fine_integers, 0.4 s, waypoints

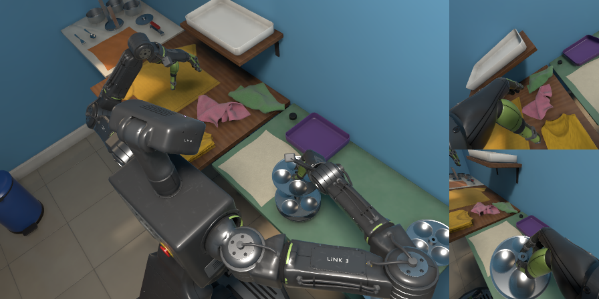R 372 -71 202, -22 46 -86, 91 43 0, 7, tips 16 31 124, 17 61 125, 6 45 62, -10 43 56, -22 42 51. L 377 430 318, 0 0 -100, -100 0 0, 96, tips 15 12 123, 21 -106 124, 4 -106 125, -13 -107 122, -28 -104 102. Base. Camera -121 -529 1182, 33 55 -77, 72 -67 -18
37176,-7065,20161,-14310,-22507,-3825,697,1582,3111,12388,1651,6077,12524,610,4538,6243,-1016,4285,5598,-2179,4165,5066,37694,43007,31762,22191,-22195,-1,9600,1508,1200,12308,2111,-10567,12423,397,-10620,12530,-1256,-10691,12154,-2808,-10440,10220,0,0,0

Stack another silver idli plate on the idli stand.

37156,-7097,19379,-14316,-22500,-3826,0,1758,4762,11831,1826,4523,11944,608,4551,6252,-1031,4312,5590,-2136,4165,5055,37685,43012,31773,22194,-22196,8,9600,1507,1196,12310,2112,-10563,12425,397,-10616,12531,-1257,-10692,12153,-2809,-10439,10221,-3,9,2
